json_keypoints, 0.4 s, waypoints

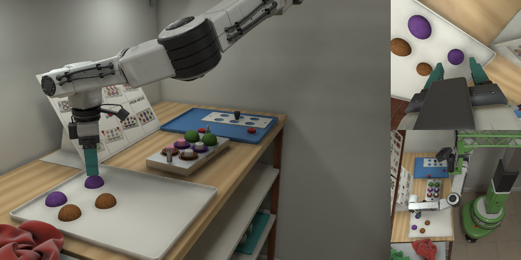R 731 274 60, 0 0 -100, 64 -77 0, 64. Base. Camera 128 958 448, 39 -86 -32, -91 -41 -1
{"arm": {"points": [730.9, 273.1, 180.2, 703.7, 306.0, 60.3, 757.9, 241.2, 60.0]}, "base": [0.0, 0.0, 0.000]}

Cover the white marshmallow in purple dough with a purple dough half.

{"arm": {"points": [729.9, 273.0, 146.2, 702.6, 305.9, 26.4, 756.8, 241.1, 26.0]}, "base": [0.1, 0.0, 0.000]}
